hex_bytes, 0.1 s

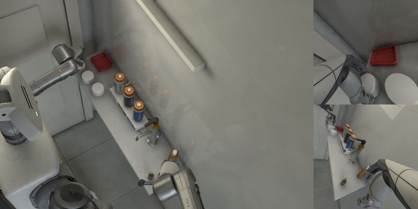R 145 1418 490, 0 100 0, 30 0 95, 60, tips 12 13 134, 26 88 135, 7 89 135, -11 43 71. L -268 1571 1137, 0 100 0, -31 0 -95, 55, tips 11 -7 134, 25 -78 136, 7 -78 136, -11 -43 71. Base. Camera 1600, 7 86 50, 100 -8 0

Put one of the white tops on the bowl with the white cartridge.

8008008008008008006C38008008008008008008008008008008008008087F87F1800800800A1280C7BA7FC80081E7F480081C7F48008007E6800800800
